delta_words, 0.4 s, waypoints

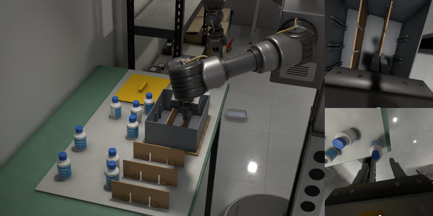R 290 837 1814, 20 98 -6, 29 0 96, 59. L 115 901 1407, 9 94 33, 96 1 -26, 2. Base. Camera 1824, 1 52 85, 100 -2 0

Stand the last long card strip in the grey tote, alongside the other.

R right 0 L down 7 tipaway 0 open 15 B500500500
